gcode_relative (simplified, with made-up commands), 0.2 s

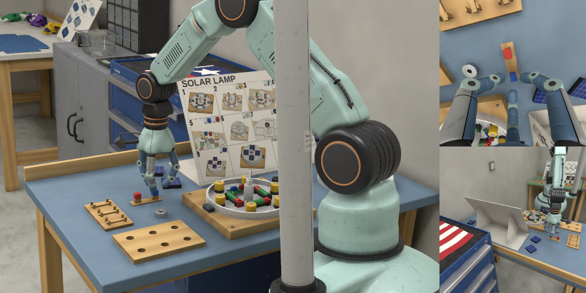R 513 82 48, -1 0 -100, 66 -75 0, 30, tips 0 -23 147, 20 11 146, -20 12 147. Base. Camera -664 842 655, 73 -60 -34, -62 -78 4

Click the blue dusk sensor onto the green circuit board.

G91 G1 X1.1 Y0.6 Z-10.4 A0.0 B0.0 C-0.2 S30.6
